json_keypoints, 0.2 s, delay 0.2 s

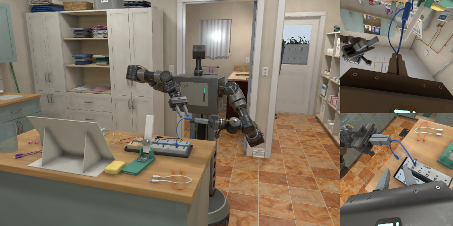R 508 78 213, 45 59 -67, 80 -61 1, 36. L 565 181 207, 38 -91 14, 92 38 0, 2. Base. Camera 1962 681 631, -87 -42 -25, -43 90 0
{"right": {"points": [453.5, 7.5, 293.4, 485.6, 94.8, 212.6, 529.7, 61.2, 212.9]}, "left": {"points": [519.8, 290.3, 189.6, 575.7, 184.9, 206.7, 555.0, 176.3, 206.7]}, "base": [0.0, 0.0, 0.000]}

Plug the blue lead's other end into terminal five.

{"right": {"points": [453.3, 7.6, 293.2, 485.4, 94.8, 212.3, 529.5, 61.2, 212.6]}, "left": {"points": [519.6, 290.2, 189.6, 576.1, 185.1, 206.7, 554.2, 176.0, 206.7]}}
